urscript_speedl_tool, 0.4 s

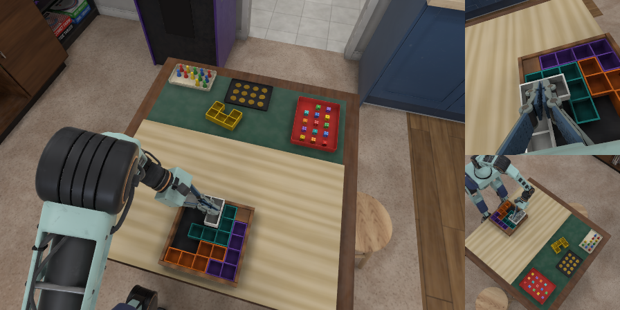R -54 786 257, 67 72 -17, -25 0 -97, 2. Base. Camera 896, 1 87 50, 100 -1 0

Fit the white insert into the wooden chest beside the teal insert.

speedl(in_tool([-0.025, 0.000, 0.022, -0.03, 0.02, 0.00]), a=5)
rq_move(255)
set_base([0.000, 0.000, 0.000])
